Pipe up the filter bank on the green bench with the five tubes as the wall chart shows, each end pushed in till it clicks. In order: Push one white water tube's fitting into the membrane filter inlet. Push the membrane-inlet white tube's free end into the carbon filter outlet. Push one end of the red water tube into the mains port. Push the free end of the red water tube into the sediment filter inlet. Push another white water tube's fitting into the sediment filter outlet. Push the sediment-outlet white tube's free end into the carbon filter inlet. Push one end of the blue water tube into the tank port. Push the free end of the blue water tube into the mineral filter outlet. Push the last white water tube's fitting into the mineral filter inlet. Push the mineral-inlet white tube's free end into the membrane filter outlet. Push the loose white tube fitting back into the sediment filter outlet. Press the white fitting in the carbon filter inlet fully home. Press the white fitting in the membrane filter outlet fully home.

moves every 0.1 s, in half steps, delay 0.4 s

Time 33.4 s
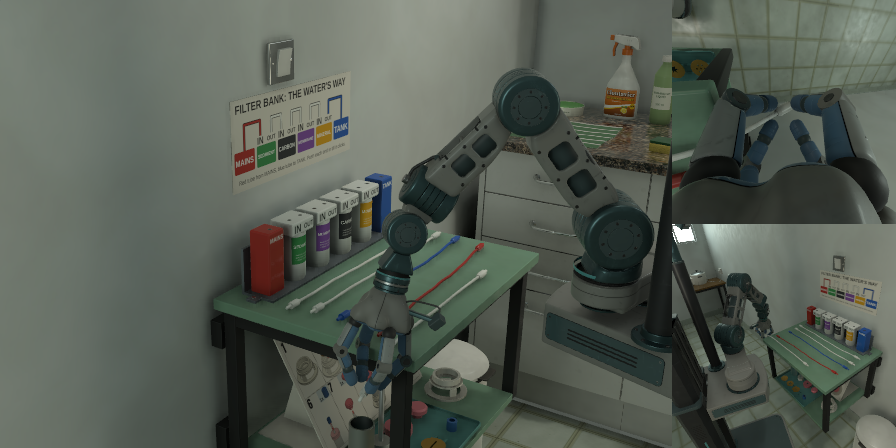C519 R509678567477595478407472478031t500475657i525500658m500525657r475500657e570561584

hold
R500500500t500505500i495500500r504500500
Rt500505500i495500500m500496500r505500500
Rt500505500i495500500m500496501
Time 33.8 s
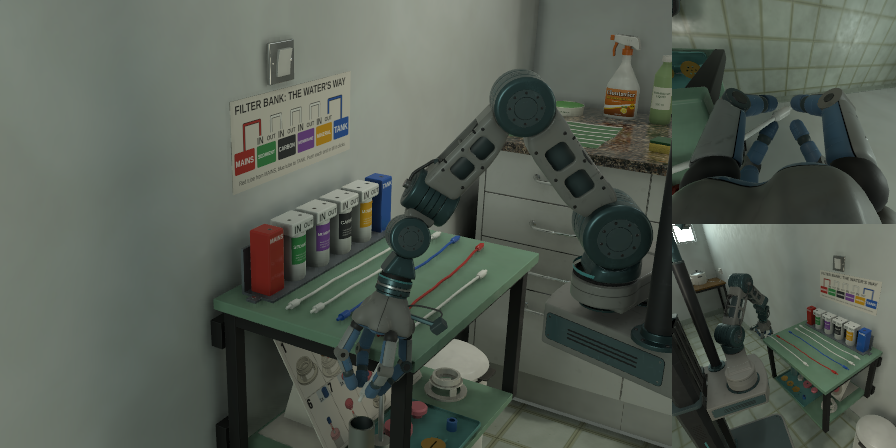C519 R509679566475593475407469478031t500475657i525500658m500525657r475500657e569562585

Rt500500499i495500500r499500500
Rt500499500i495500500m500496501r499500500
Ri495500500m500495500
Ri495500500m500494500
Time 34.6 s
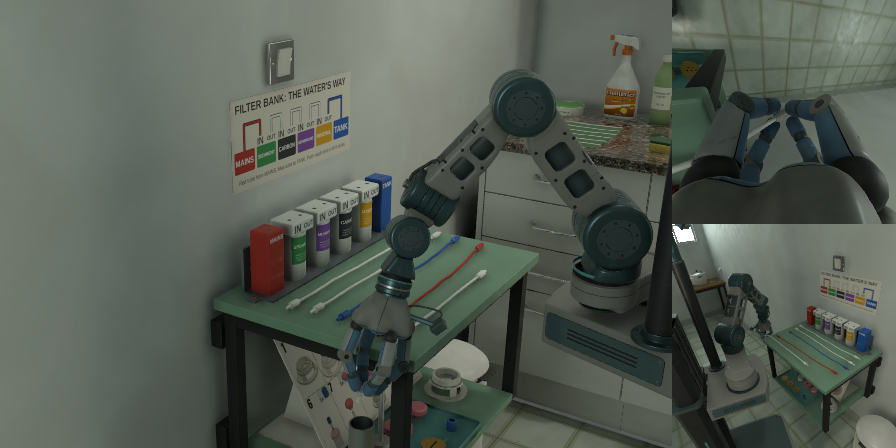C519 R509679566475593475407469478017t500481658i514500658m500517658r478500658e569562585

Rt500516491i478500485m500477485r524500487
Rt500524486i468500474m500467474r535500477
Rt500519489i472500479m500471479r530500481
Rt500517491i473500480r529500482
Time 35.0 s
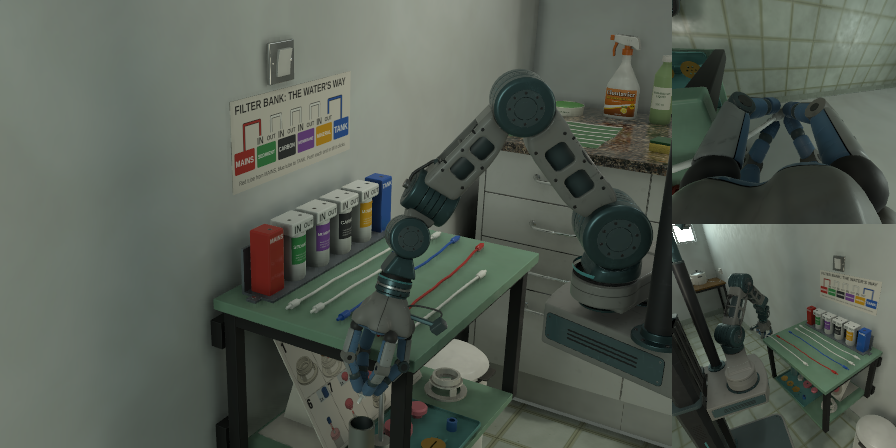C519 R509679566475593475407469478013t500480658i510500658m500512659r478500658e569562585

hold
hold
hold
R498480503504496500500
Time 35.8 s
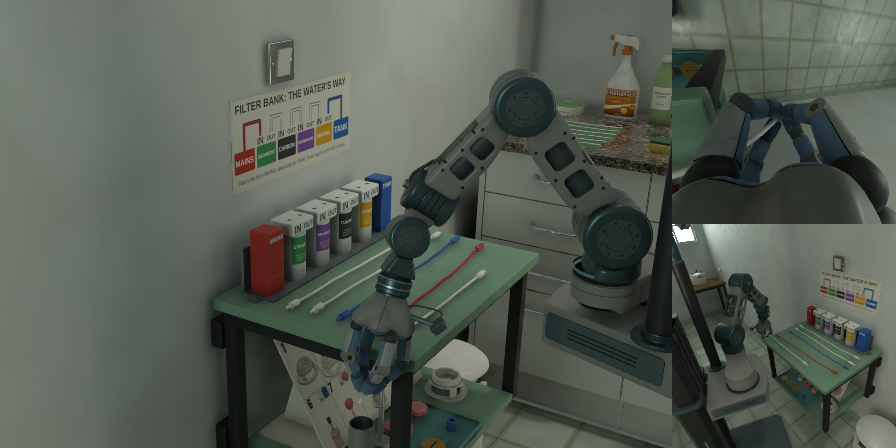C519 R509679566475593475407469478006t500484656i508500657m500510657r481500657e569562585

R481428582527478502500t500523486i465500471m500464471r538501473
R479440597528478500500t500524485i464500469m500463469r539501471
R480448604526478499500
R479450606524480498500r539501471
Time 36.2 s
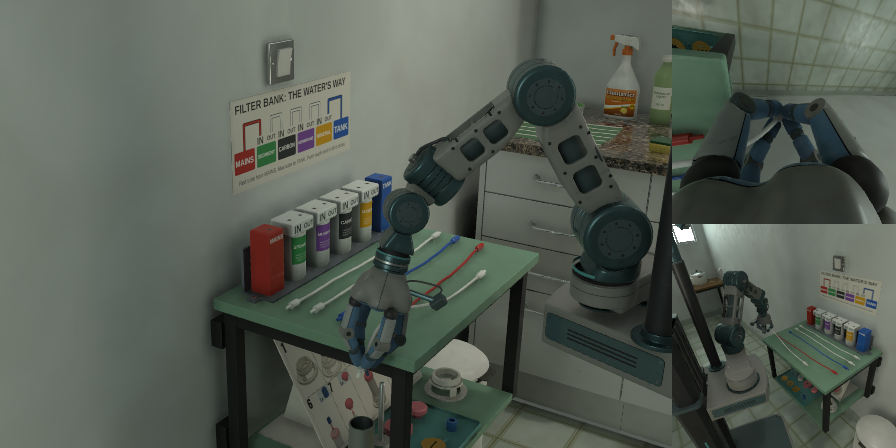C519 R508667571475595483411471465006t500484656i508500657m500510657r481500657e578556584

R479450606524480498500
R480450604524480498500
R479452606524480498500e490502520
R479452606525480496500
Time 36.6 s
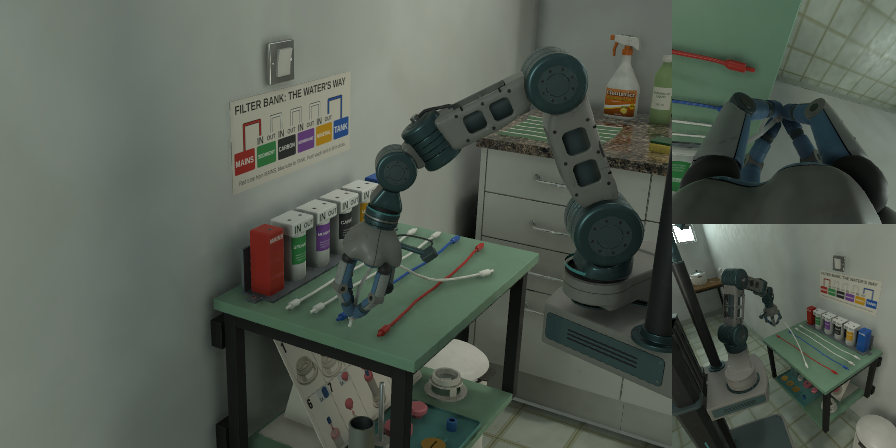C519 R504653591476597497419478446006t500485656i508500656m500510657r481500657e582553588

R481452603525480496500
R480452604524480495500
R479452606525480494500
R480454604525480494500
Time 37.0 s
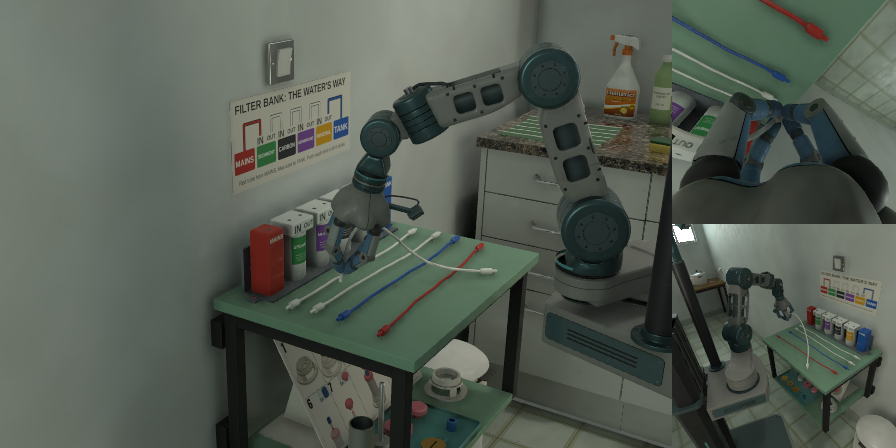C519 R499642614476597511428490431006t500485656i508500656m500510657r481500657e581552594

R478458603525480494500t500523486r539501471
R476472600523482493500t500524485r539500472
R474490591523484493500
R476504572517488494500
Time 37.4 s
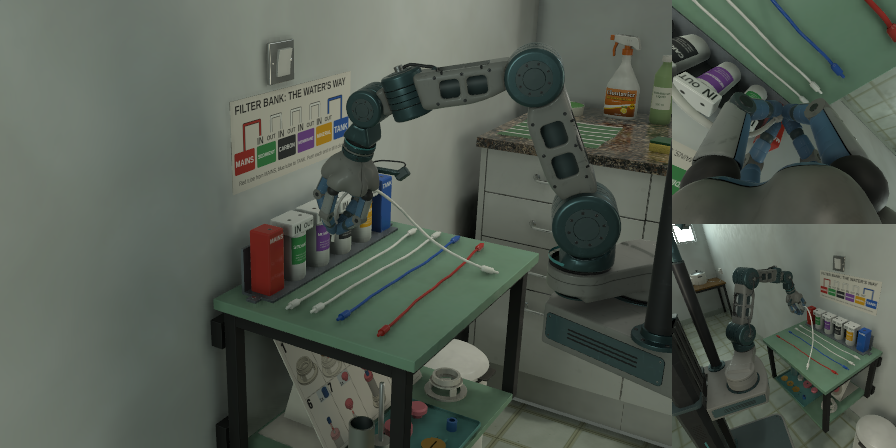C519 R495631638477594524440506420006t500485656i508500656m500510657r481500657e576553601

R482508550514492497500
R492506525t500522486i467500473m500465472r536500475
R497502505502498501500t500517490i473500480m500472480r529500482
hold
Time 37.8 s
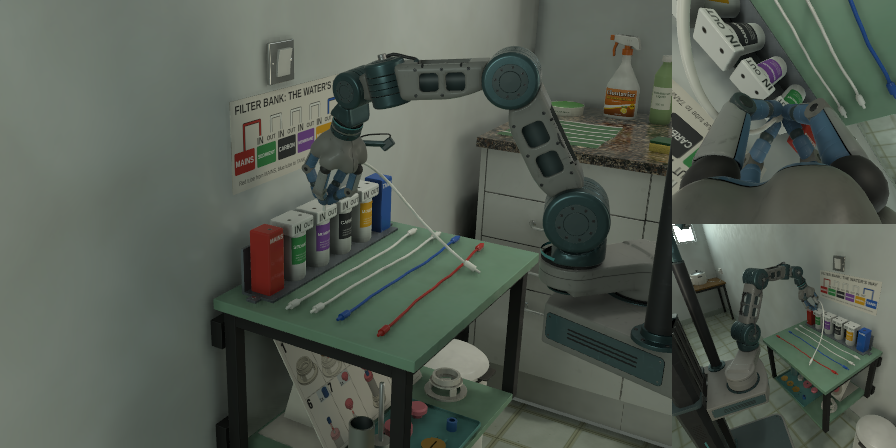C519 R490625659478591536453523415006t500485656i508500656m500510657r481500657e569556609

hold
Rm500472480r529500482
hold
hold
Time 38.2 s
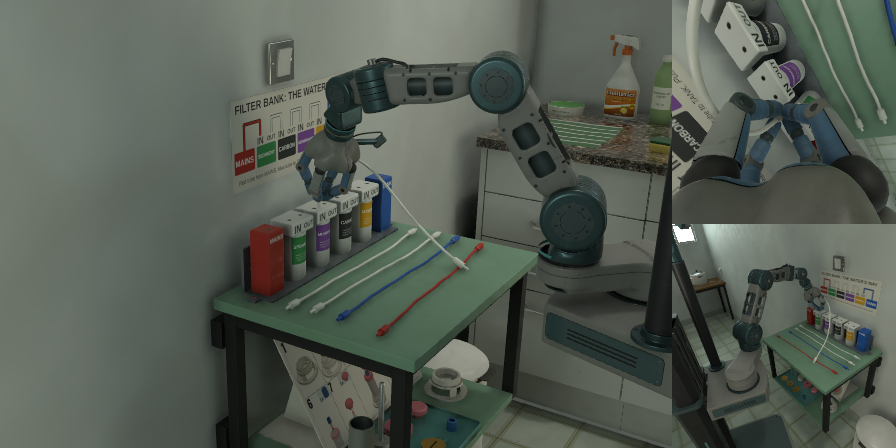C519 R488626666478589540456528415006t500485656i508500656m500510657r481500657e565558612

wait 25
R496500514
R492502530
R488506539
R487508537e483516518
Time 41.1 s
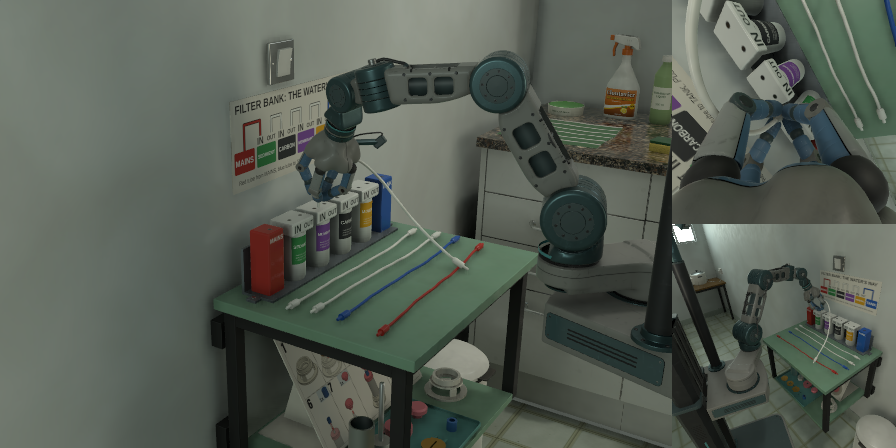C519 R488626666478589540456528415006t500484656i508500656m500510657r481500657e565558612

R493512524
R498514508502500501500
R499514502
R500512500
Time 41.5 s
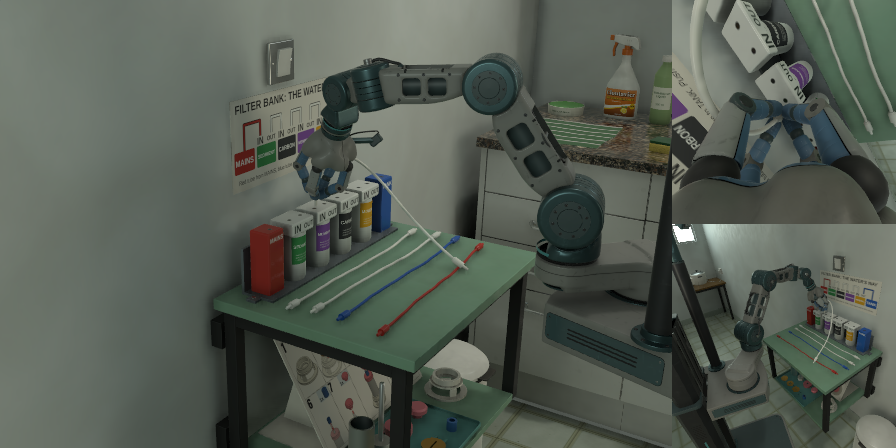C519 R486627672478589540456528415006t500484656i508500656m500510657r481500657e563560615

R500512500
R502514501
Rt500520489i470500477m500469477r532500479
R499510502t500522486i467500473m500466472r536500475
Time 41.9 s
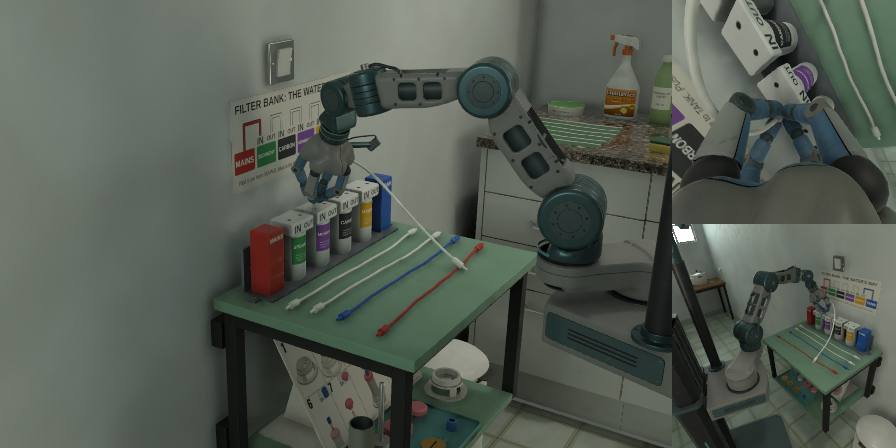C519 R485630675478589541456528415006t500484656i508500656m500510657r481500657e561562617

Rt500524484i464500469m500463468r539500471
hold
Rm500463469r539500472
R499510502t500524485
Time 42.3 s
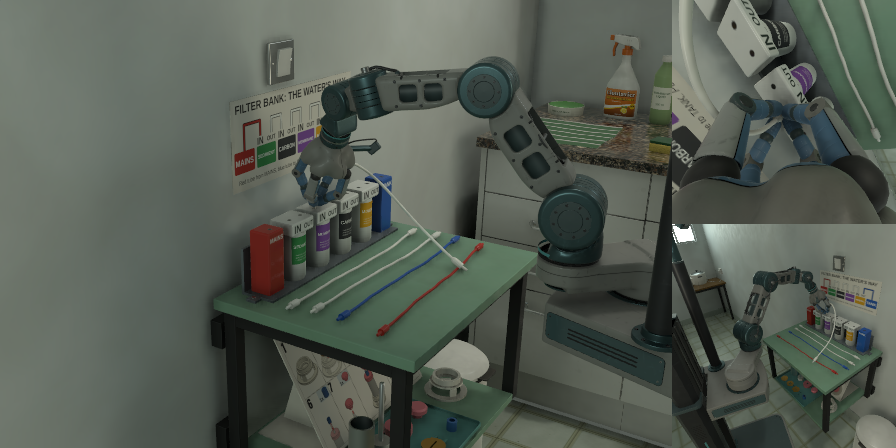C519 R485632674478588541456528415006t500485656i508500656m500510657r481500657e561562616

R501518503498500499500
R501524503
R499526502
R499528502496500495500
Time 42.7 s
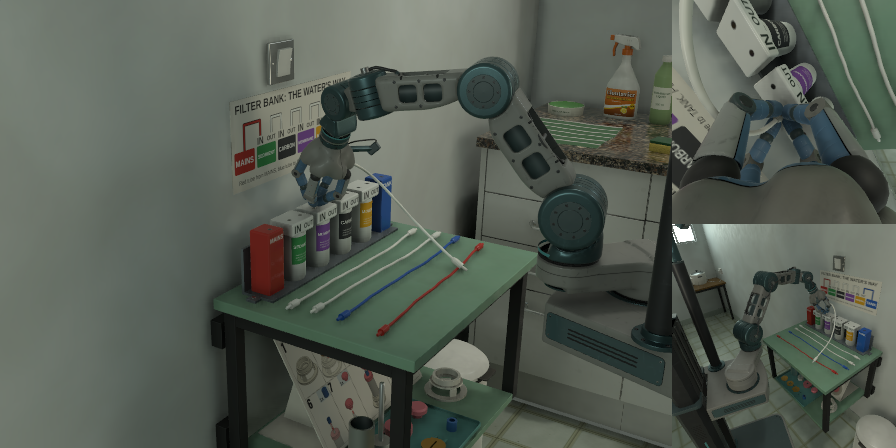C519 R485632674478588541456528415005t500485655i508500656m500510657r481500657e561562616

R498530503494500494500
R500522504493500496500
R500524504493500496500
hold
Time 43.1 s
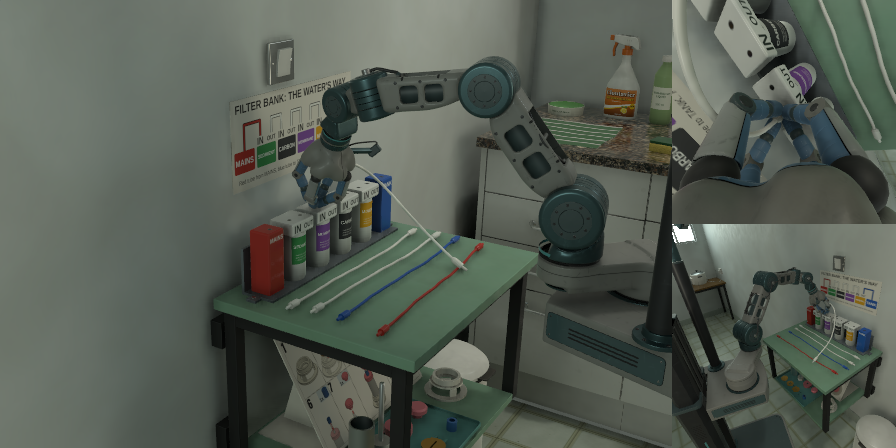C519 R485633674477588541456528415005t500485655i508500656m500510657r481500657e561562617

hold
R498522503
R499508502
R499496502
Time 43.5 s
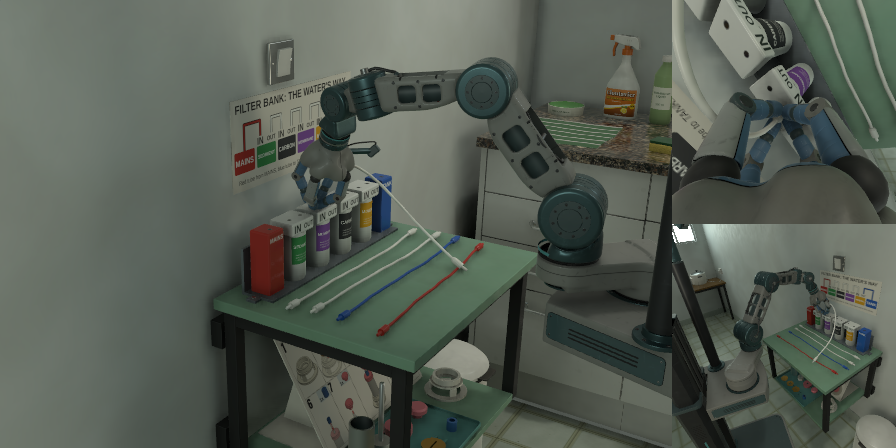C519 R485633674478590538456526414005t500485655i507500656m500510657r481500657e561562618

R499494502
hold
hold
R500500500
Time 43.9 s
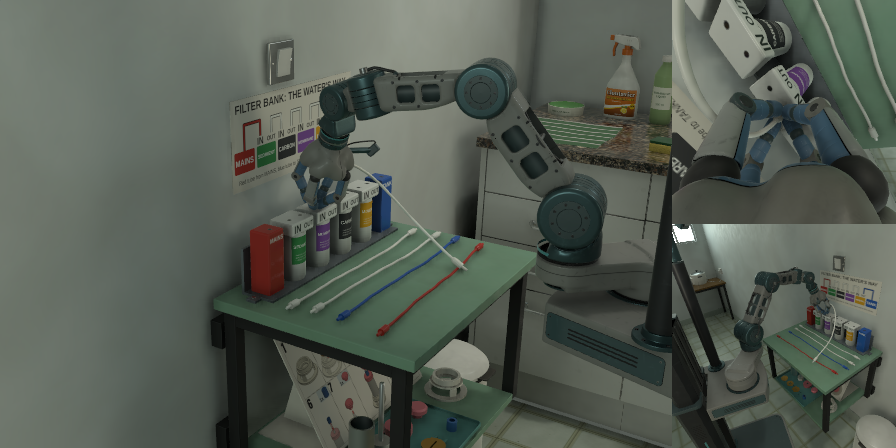C519 R485633674479590538456526414005t500485655i508500656m500510657r481500657e560562618

hold
hold
hold
Rt500522486i466500472m500465471r537500473
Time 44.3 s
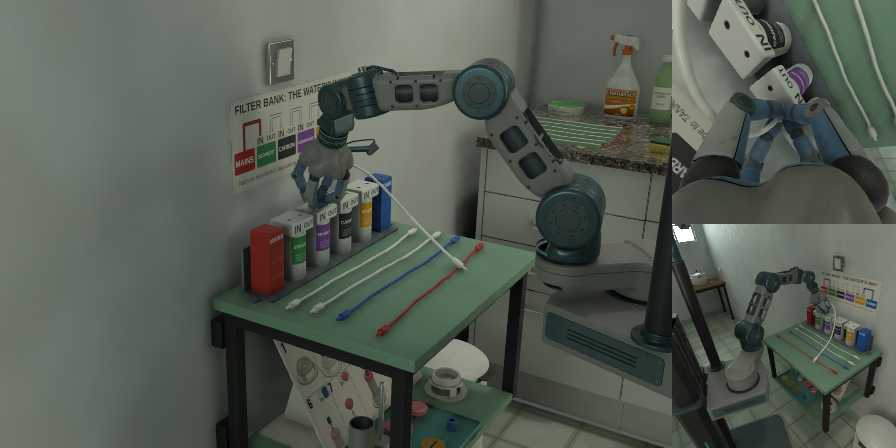C519 R485633674480591537456526414005t500485655i508500656m500510657r481500657e560563619

R500498500t500512493i481500485m500480484r525500485
Rt500498500i505500498m500503497r505500497
Rt500490502i517500501m500515500r495500500
Rt500490502m500514502r494500501
R502498501t500491502r494500501
Rt500494501
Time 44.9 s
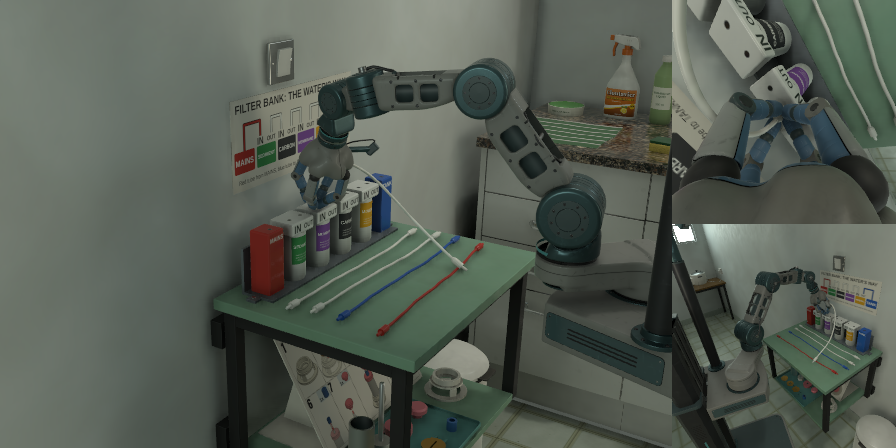C519 R485633674480591537456526414006t500484655i508500656m500510656r481500657e560563619

Ri504500501r499500500
Ri502500501
Rm500501500
R501496498t500501500
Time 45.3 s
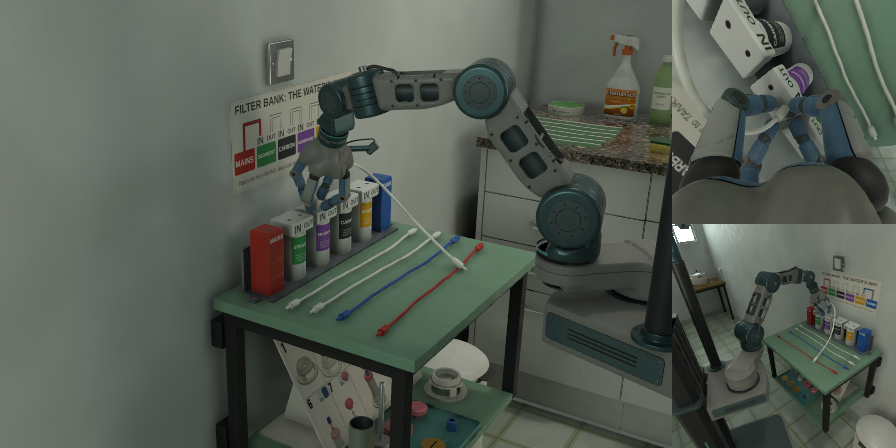C519 R485633674480591537456526414030t500474658i523500657m500523657r475500658e560562619

R501488494
R504480481t500502500i499500500
R509474461t500502500
R522470448498496496500t500502500
R544472445494490490500
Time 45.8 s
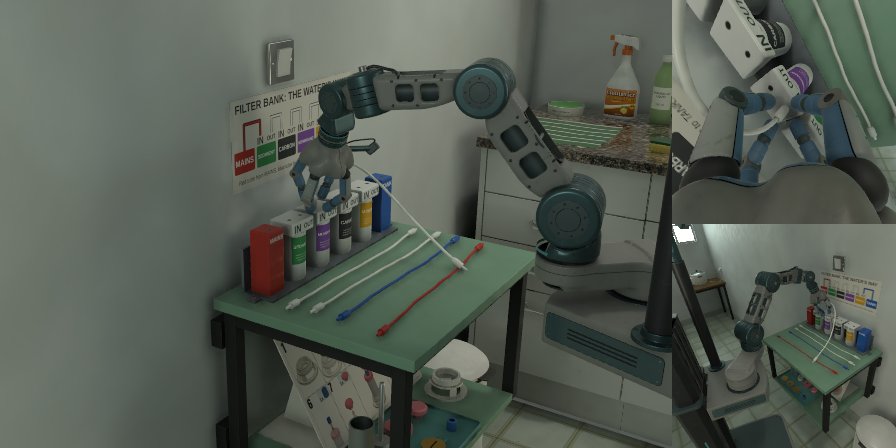C519 R485632674480591537456526414034t500472658i526500658m500525658r475500658e560562619

R570482460492484482500
R594504495489478472500
R605522523484472467500
R610528538482468468500
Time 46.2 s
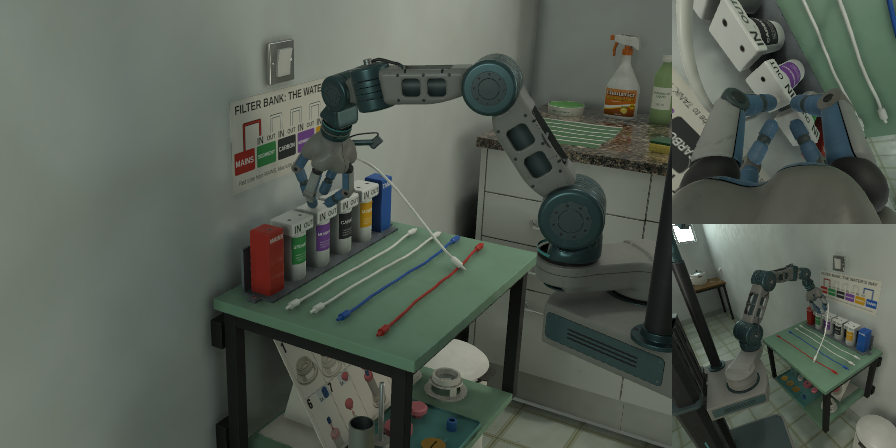C519 R487627667480591536458525413032t500474658i525500658m500525658r475500658e564559614

R611528536479466469500e528492531
R610528535478468471500
R610528535478468471500
R611528536477468472500
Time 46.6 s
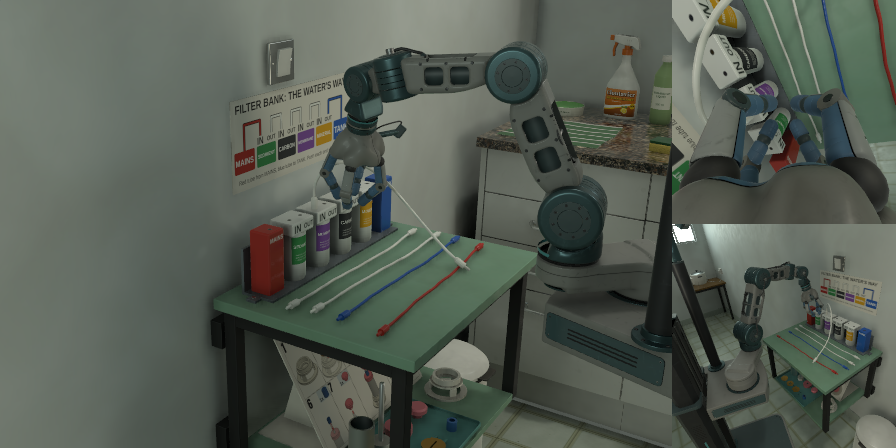C519 R506627664491596527477524406031t500475658i525500658m500525658r475500658e573554614

R606526533475468476500
R594524530477472480500
R580520526481478482500
R559516519485482486500e512496542
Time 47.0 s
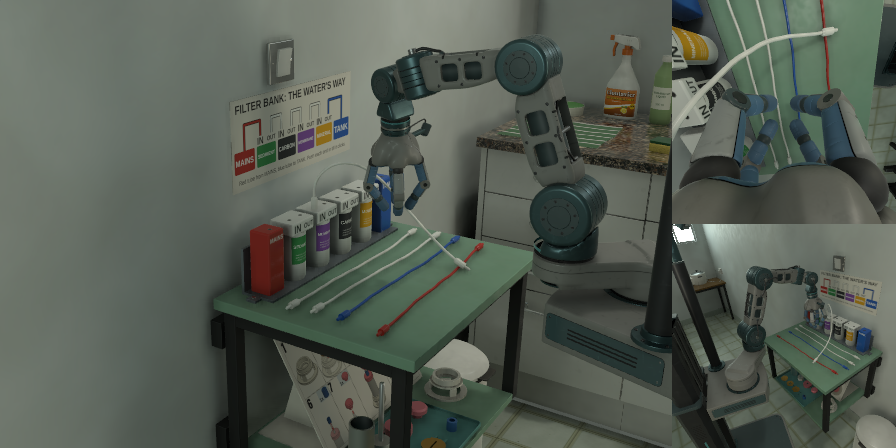C519 R530633671508599512506511401031t500475658i525500658m500525658r475500658e579552620

R538510511489488491500e519494539
R521504508e512498523
Re503500507
hold
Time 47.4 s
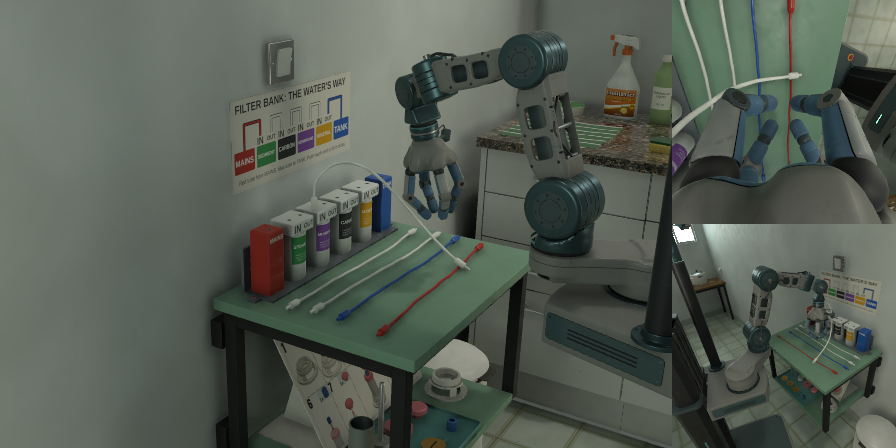C519 R552638677522597498527492404031t500475658i525500658m500525658r475500658e582551629

hold
hold
hold
R502514501497502498500
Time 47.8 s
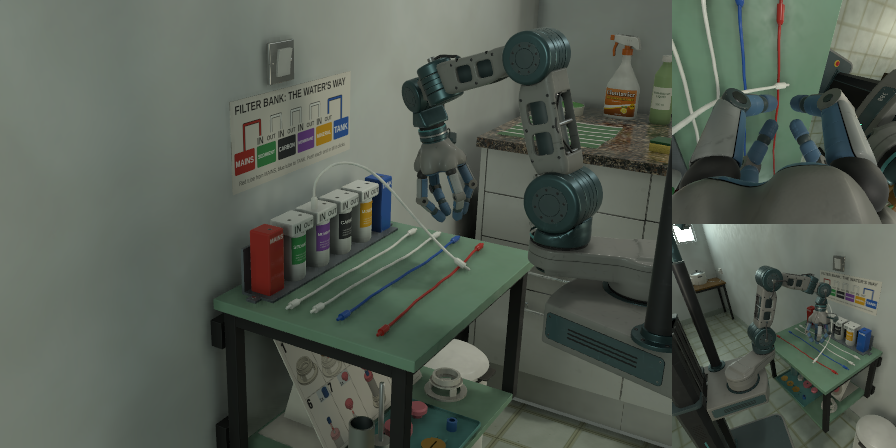C519 R557640678526596495532486406031t500475658i525500658m500525658r475500658e585551634

R505532503493504496500e493506531
R508550507491506492500e489510549
R511562509487508490500e478518557
R513572510486508492500
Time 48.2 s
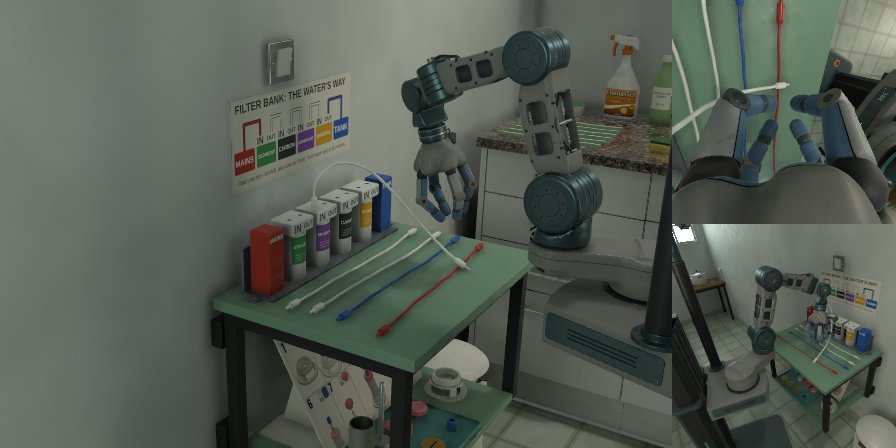C519 R557640678526596495532486406031t500475658i525500658m500525658r475500658e585551634

R514576508486508492500
R518566501491506495500
R516552493496504500500
R512534491
